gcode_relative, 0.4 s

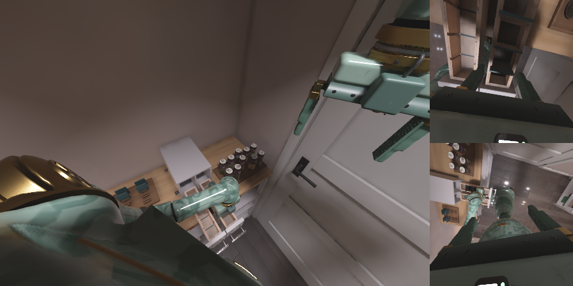R 347 -43 1492, 0 0 -100, 0 -100 0, 110. L 325 135 967, 1 1 -100, 89 -45 1, 71. Base. Head 32 45. Camera 83 42 1660, 61 37 -70, 52 -85 0

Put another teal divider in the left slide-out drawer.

T2 G91 G1 X-38.6 Y72.0 Z11.4 A-3.1 B1.7 C0.0 S71.0
